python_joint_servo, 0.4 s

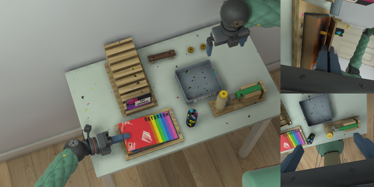R joints 101 40 -78 117 -74 103 -101, 634 -92 362, 0 0 -100, 0 -100 0, 110. L joints 83 83 -115 120 -7 47 -27, 535 313 57, 4 -98 -19, 0 -19 98, 2. Torso joints 614. Base. Camera -30 371 1708, 40 -9 -91, -30 -95 -4
right.servo_j([1.761, 0.701, -1.364, 2.034, -1.293, 1.794, -1.763])
right.gripper.move(0.110)
left.servo_j([1.456, 1.456, -2.011, 2.090, -0.127, 0.817, -0.477])
left.gripper.move(0.002)
torso.move(0.614)
base.move(0.000, 0.000, 0.000)

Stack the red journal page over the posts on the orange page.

right.servo_j([1.761, 0.702, -1.364, 2.035, -1.293, 1.794, -1.762])
left.servo_j([1.435, 1.448, -2.008, 2.077, -0.084, 0.835, -0.526])
left.gripper.move(0.013)
